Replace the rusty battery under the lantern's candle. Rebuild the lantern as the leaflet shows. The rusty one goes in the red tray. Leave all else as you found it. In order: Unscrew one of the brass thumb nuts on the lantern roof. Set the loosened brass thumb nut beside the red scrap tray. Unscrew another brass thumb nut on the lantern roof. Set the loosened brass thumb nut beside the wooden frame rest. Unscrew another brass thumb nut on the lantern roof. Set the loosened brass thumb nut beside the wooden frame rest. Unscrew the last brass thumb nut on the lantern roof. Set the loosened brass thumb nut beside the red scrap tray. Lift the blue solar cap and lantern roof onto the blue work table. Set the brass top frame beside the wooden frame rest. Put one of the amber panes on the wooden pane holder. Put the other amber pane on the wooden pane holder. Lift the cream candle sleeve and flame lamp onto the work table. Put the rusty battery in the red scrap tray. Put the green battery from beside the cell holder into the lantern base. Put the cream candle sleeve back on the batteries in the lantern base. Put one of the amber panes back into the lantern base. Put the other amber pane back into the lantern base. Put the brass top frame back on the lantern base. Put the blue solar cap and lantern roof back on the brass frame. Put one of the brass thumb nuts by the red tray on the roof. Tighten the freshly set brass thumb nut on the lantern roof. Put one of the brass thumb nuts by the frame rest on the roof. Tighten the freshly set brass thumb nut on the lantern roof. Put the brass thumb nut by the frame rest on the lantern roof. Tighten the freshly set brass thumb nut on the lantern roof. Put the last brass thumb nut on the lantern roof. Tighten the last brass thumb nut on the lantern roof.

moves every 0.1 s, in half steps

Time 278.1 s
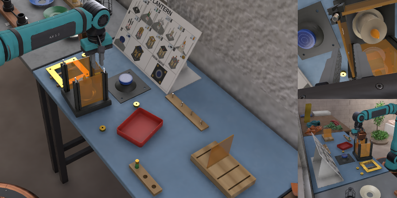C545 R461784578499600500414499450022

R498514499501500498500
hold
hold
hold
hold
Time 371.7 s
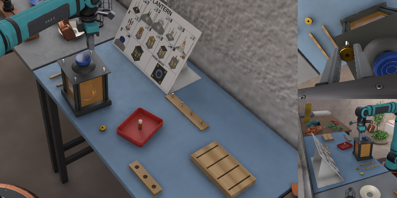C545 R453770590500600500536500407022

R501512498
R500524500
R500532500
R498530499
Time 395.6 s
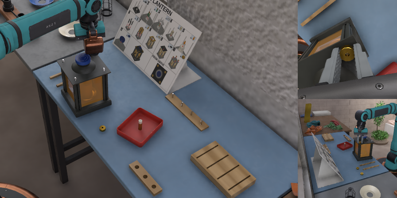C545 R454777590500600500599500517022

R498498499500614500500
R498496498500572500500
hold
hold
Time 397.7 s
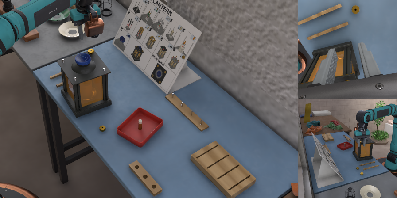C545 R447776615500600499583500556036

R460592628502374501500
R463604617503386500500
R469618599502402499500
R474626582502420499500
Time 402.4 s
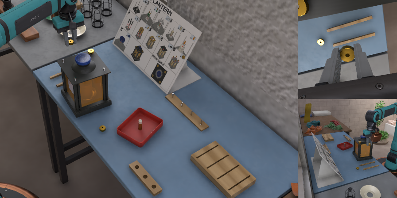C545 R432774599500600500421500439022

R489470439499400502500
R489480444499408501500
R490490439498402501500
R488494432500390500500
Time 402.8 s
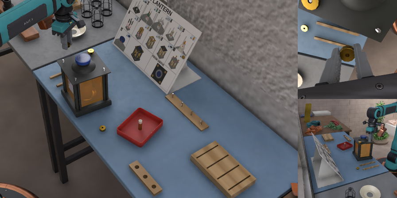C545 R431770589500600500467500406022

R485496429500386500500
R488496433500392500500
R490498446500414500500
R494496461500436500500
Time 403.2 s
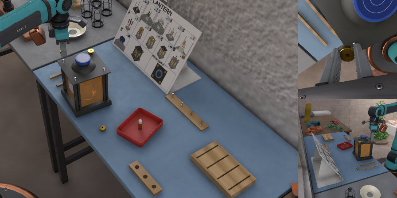C545 R429770579500600500522500402022

R494498477498464499500
hold
hold
hold
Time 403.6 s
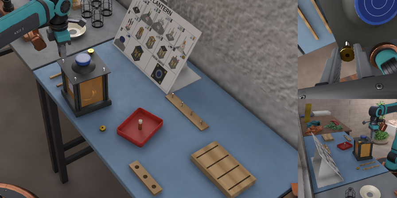C545 R428770576500600500542500409022

hold
R501510498
R501524498
R500532500
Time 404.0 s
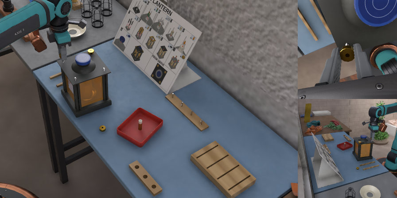C545 R429772576500600500542500409022

R498530499501498498500
R498524499
R499516497502506501500
R499508497502546501500
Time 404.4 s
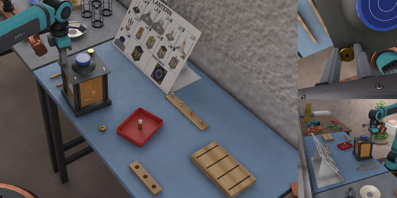C545 R429777576500600500541500409022

R499502497500590500500
R499500497500624500500
R499500498500638500500
R498500498500640500500
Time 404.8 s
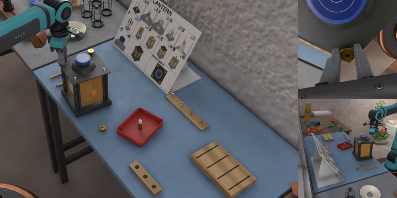C545 R429777576500600500475500403022

R498500498500642500500
R497500499500642500500
R499500498500642500500
R499500499500642500500
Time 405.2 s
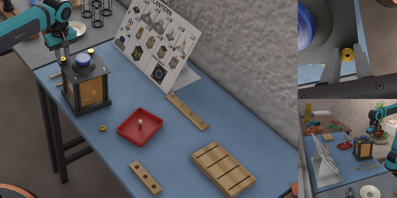C545 R429777576500600500412500452022

R498500499500642500500
R498500499500642500500
R498500500500642500500
R498500500500642500500
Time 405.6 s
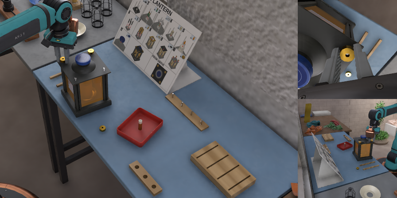C545 R428777575500600500405500532022

R498500500500642500500
R499500498500642500500
R499500498500642500500
R499500499500642500500
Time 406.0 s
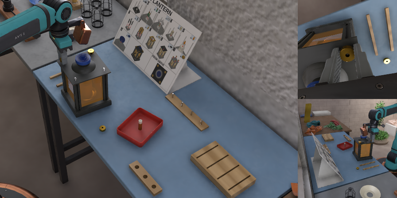C545 R428777576500600500458500591022

R500500500500642500500
R500500500500642500500
R500500500500642500500
R500500500500642500500
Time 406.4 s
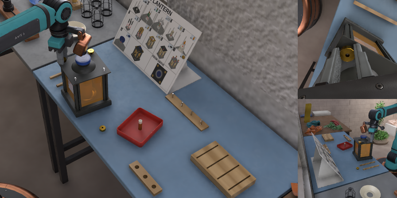C545 R428777576500600500538500593022

R499500498500642500500
R499500498500642500500
R499500498500642500500
R500500497500642500500
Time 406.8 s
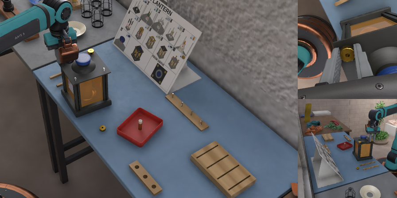C545 R428777576500600500593500535022

R499500497500634500500
R501500498500596500500
R500500498500552500500
hold
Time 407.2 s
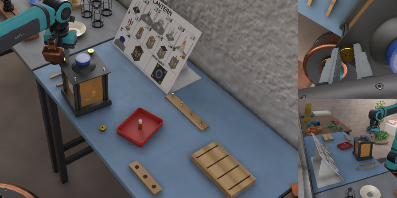C545 R429777576500600500599500484022

hold
hold
hold
R500500498500500500512
hold
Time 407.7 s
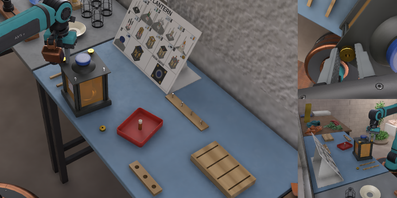C545 R429777576500600500599500483034

hold
R498498498
R498498498500474500500
R498498498500432500500
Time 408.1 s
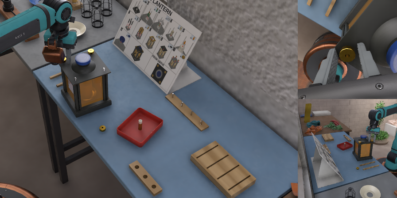C545 R429777576500600500599500489034

R498496498500390500500
R498496498500368500500
R498496498500360500500
R499498497500360500500
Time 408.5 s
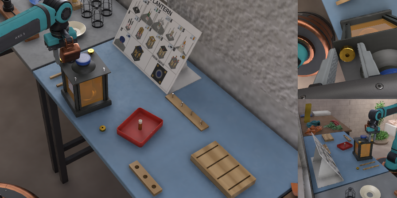C545 R428777576500600500581500559034

R499498497500358500500
R499498499501358499500
R499498498502358499500
R499498498502358499500
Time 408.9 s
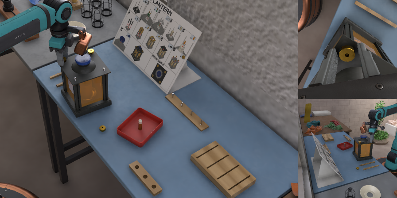C545 R428777576500600500512500599034

R500496498500360500500
R500496498500360500500
R498496498500358500500
R499498497500358500500
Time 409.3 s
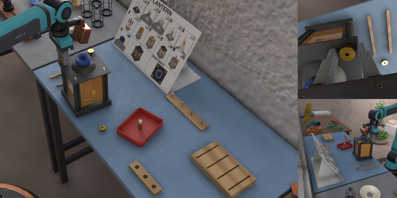C545 R429777576500600500436500577034

R498498499501358498500
R499498499501360499500
R499498498500358500500
R499498498500358500500
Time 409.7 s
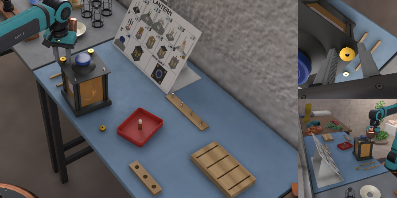C545 R429777576501600500400501506034

R500498498500358502500
R498496498500360502500
R499496498500360500500
R498496499500358500500
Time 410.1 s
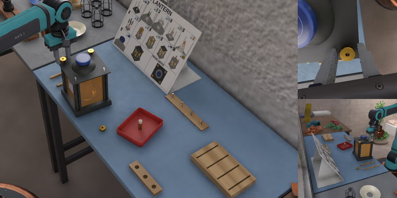C545 R429777576500600500427500432034

R498498499500358500500
R499498498500378500500
R499498498500422500500
hold
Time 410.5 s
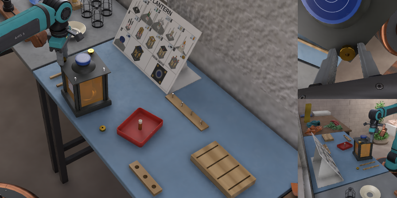C545 R428777576500600500482500402034

hold
hold
hold
R498498498500500500466
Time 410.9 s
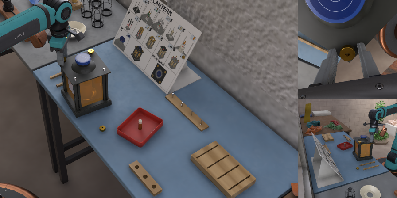C545 R429777576500600500483500401032

hold
hold
hold
R500498498500506500500
R500498498500542500500
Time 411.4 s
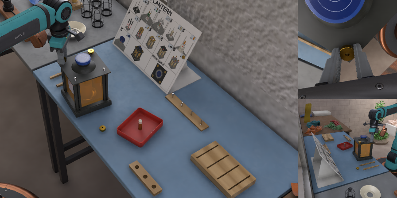C545 R428777576500600500482500402022

R500498498500586500500
R500498498500620500500
R499498498500636500500
R499498498500640500500
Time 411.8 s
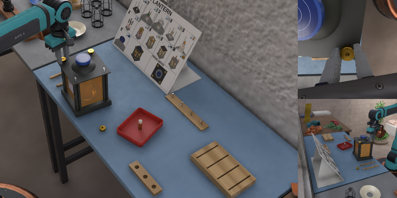C545 R428777576500600500425500433022

R499498499500642500500
R498498499500640500500
R498498499500640500500
R498498498500642500500
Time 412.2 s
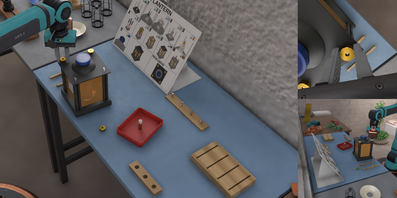C545 R428777576500600500400500508022

R498498498500642500500
R500498498500642500500
R499498498500642500500
R499498498500642500500
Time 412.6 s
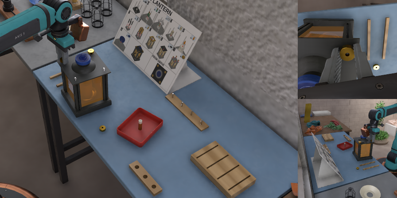C545 R428777576500600500438500579022

R499498499500642500500
R498498499500640500500
R499498497500640500500
R498498498500642500500
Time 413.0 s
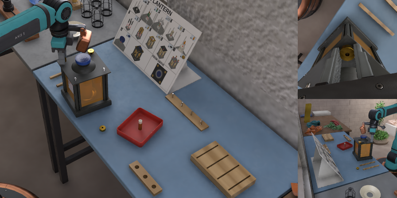C545 R428777576500600500514500599022

R500498498500642500500
R500498498500642500500
R499498498500642500500
R499498498500642500500
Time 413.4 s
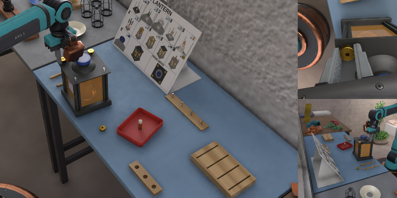C545 R428777576500600500582500557022

R498498499500642500500
R498498499500638500500
R499498498500604500500
R498498498500560500500
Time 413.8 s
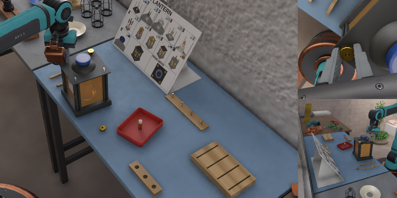C545 R428777576500600500599500489022

hold
hold
hold
hold
R500498498500500500512
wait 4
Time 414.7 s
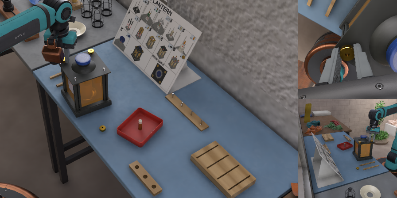C545 R428777576500600500599500483022

hold
hold
hold
R498498498500484500500
R498498498500442500500
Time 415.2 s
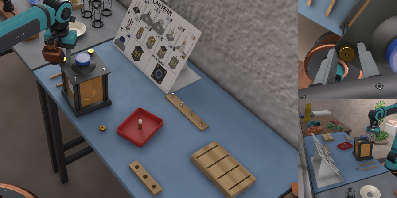C545 R429777576500600500599500485034

R498498498500400500500
R498498498500370500500
R498498498500360500500
R498498499500358500500
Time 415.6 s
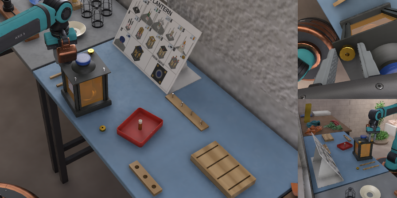C545 R428777576500600500588500547034

R498498499501358498500
R498498499501360498500
R499498498502360499500
R499498498500358500500
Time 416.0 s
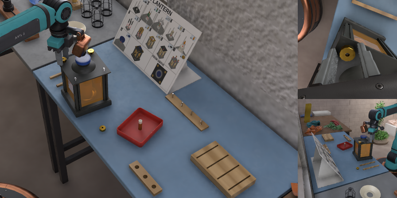C545 R428777576500600500527500596034

R499498498500358500500
R500498498500358500500
R498498498500360500500
R499498497500358500500
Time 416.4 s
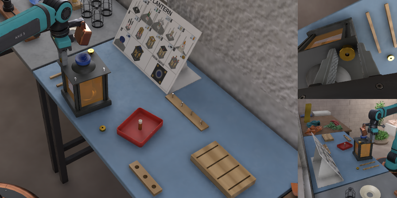C545 R429777576500600500448500585034

R498498499500358500500
R499498499501358501500
R499498498501360502500
R499498498500360500500
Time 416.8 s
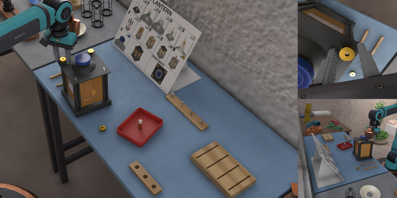C545 R428777576500600500402500520034

R500496498500358500500
R498496498500358500500
R498498498500358500500
R499498497500360500500
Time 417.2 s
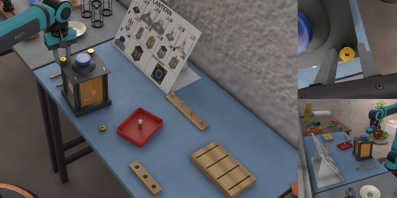C545 R428777576500600500418500443034

R498498499500358500500
R500498500500372500500
R500498500500412500500
hold
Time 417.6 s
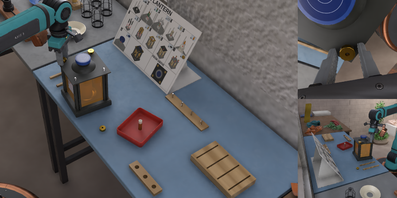C545 R428777576500600500478500403034

hold
hold
hold
R498498498500500500466
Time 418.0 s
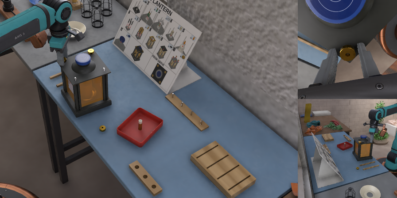C545 R429777576500600500483500401034

hold
hold
hold
R500498498500502500500
R500498498500532500500
